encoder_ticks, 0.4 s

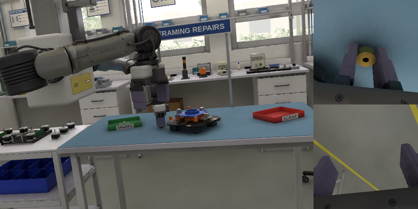R joints 89 70 -81 108 92 -98 66, 470 -400 257, 0 0 -100, 47 88 0, 94. L joints 62 64 -94 129 62 -76 87, 348 276 22, 0 0 -100, -31 95 0, 26. Torso joints 372. Base. Camera 677 -1312 412, -21 96 -18, 98 19 -12
3063,2844,1128,3277,3100,934,2803,94,2753,2776,984,3513,2751,1186,3036,26,372,0,0,2048

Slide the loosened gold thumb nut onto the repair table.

3063,2844,1128,3277,3100,934,2803,94,2753,2778,984,3513,2752,1189,3034,41,372,0,0,2048
